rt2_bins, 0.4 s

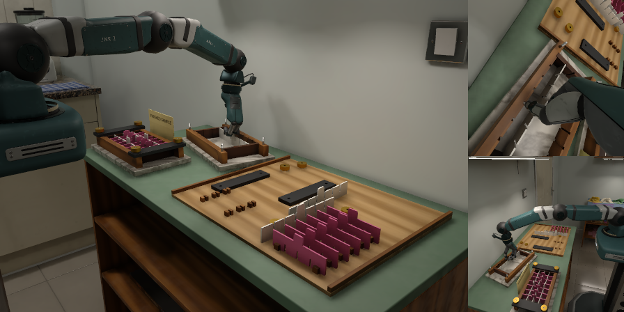R 699 213 880, 5 53 -85, -34 -79 -51, 0, tips 48 45 118, 19 43 117, 5 40 110. Base. Camera -95 -826 1254, 58 74 -33, 78 -62 -1

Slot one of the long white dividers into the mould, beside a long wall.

0 126 128 154 128 128 128 255 129 128 127 128 128 128 128 128 128 128 128 128
